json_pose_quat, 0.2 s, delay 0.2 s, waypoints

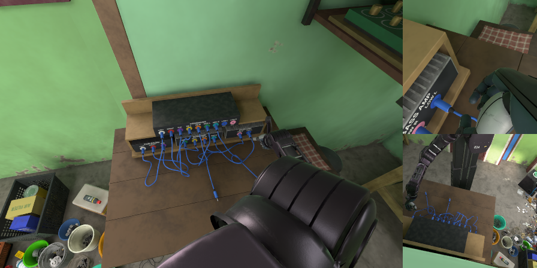R 296 -541 66, 69 16 -70, -31 -81 -49, 10, tips 14 23 90, 14 55 91, 5 36 62, -8 33 57, -18 33 50. Base. Head -41 54. Camera 105 -51 745, 45 -38 -81, -65 -76 0
{"arm": {"position": [0.296, -0.541, 0.066], "rotation": [0.182, -0.890, 0.246, -0.339], "gripper": 0.010, "thumb": [0.014, 0.023, 0.090], "index": [0.014, 0.055, 0.091], "middle": [0.005, 0.036, 0.062], "ring": [-0.008, 0.033, 0.057], "little": [-0.018, 0.033, 0.050]}, "base": [0.000, 0.000, 0.000], "head": [-0.711, 0.940]}

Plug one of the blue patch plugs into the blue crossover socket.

{"arm": {"position": [0.267, -0.522, 0.071], "rotation": [0.235, -0.933, -0.006, -0.272], "gripper": 0.011, "index": [0.014, 0.056, 0.091], "middle": [0.005, 0.037, 0.063], "ring": [-0.008, 0.033, 0.056], "little": [-0.018, 0.034, 0.049]}, "base": [0.000, -0.001, 0.000], "head": [-0.710, 0.940]}
